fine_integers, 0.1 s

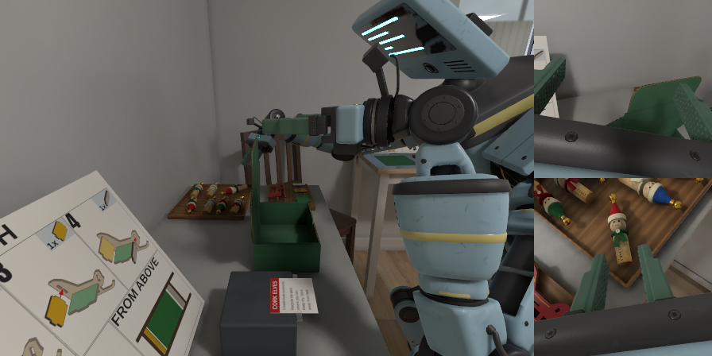R 698 -278 101, 42 57 -71, 80 -60 0, 31. L 509 263 330, 93 -36 -7, -37 -93 -6, 110. Base. Camera 479 718 396, 14 -93 -33, -99 -14 -2
69815,-27761,10140,-23444,-11786,-9736,3127,50949,26294,33009,21023,-4600,19813,11000,0,0,0

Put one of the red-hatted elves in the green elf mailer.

69908,-27510,9586,-23398,-11845,-9780,3127,50962,26299,32992,21024,-4599,19811,11000,2,0,0
